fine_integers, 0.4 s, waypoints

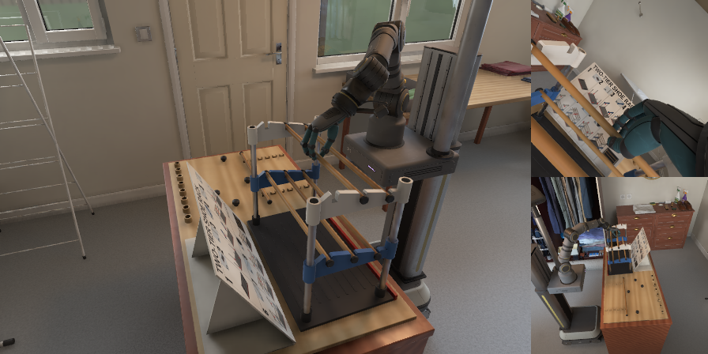R 509 346 335, 17 5 -98, 98 7 17, 7, tips 13 31 103, 19 51 104, 3 50 103. Base. Camera 835 987 704, -25 -82 -51, -95 30 -2
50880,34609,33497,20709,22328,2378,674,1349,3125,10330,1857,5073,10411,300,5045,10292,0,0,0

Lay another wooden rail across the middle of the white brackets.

50898,34642,33835,20706,22328,2357,652,1359,3019,10330,1864,5181,10402,292,5145,10288,3,-4,0
